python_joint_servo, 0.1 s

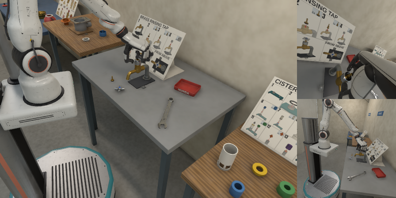R joints -24 4 132 -71 29 85, 547 142 975, 3 -1 -100, 97 -22 3, 29, tips 23 30 155, 24 98 156, 9 62 97, -14 58 84, -31 57 76. Torso joints 561. Base. Camera 223 -875 1570, 28 73 -62, 94 -33 4
arm.servo_j([-0.417, 0.071, 2.304, -1.243, 0.500, 1.478])
arm.gripper.move(0.029)
arm.move_thumb(0.023, 0.030, 0.155)
arm.move_index(0.024, 0.098, 0.156)
arm.move_middle(0.009, 0.062, 0.097)
arm.move_ring(-0.014, 0.058, 0.084)
arm.move_little(-0.031, 0.057, 0.076)
torso.move(0.561)
base.move(0.000, 0.000, 0.000)

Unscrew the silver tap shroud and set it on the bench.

arm.servo_j([-0.419, 0.073, 2.300, -1.241, 0.510, 1.479])
arm.gripper.move(0.025)
arm.move_thumb(0.024, 0.034, 0.155)
arm.move_index(0.023, 0.099, 0.156)
arm.move_middle(0.009, 0.061, 0.105)
arm.move_ring(-0.014, 0.058, 0.088)
arm.move_little(-0.029, 0.054, 0.081)
